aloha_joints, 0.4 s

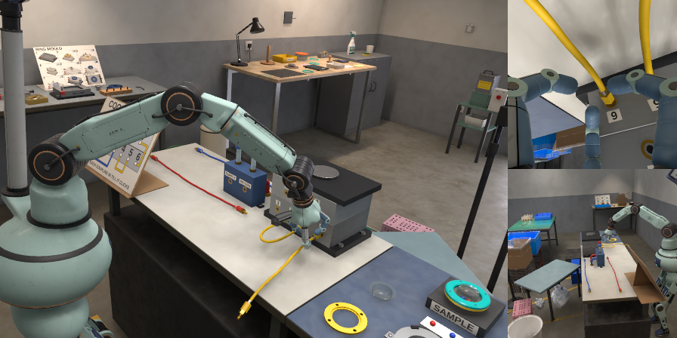R joints 45 52 68 27 44 -99, 524 -448 922, 35 0 -94, 75 60 28, 37, tips 0 -26 133, 23 13 132, -23 13 133. Torso joints 298. Base. Camera -357 -1106 1612, 63 66 -40, 74 -67 7
[0.784, 0.903, 1.191, 0.477, 0.770, -1.729, 0.26, 0.000, -0.026, 0.133, 0.023, 0.013, 0.132, -0.023, 0.013, 0.133, 0.298, 0.000, 0.000, 0.000]

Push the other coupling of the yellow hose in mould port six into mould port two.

[0.873, 0.806, 1.379, 0.585, 0.732, -1.595, 0.26, 0.000, -0.026, 0.133, 0.023, 0.013, 0.132, -0.022, 0.013, 0.133, 0.298, 0.000, 0.000, 0.000]
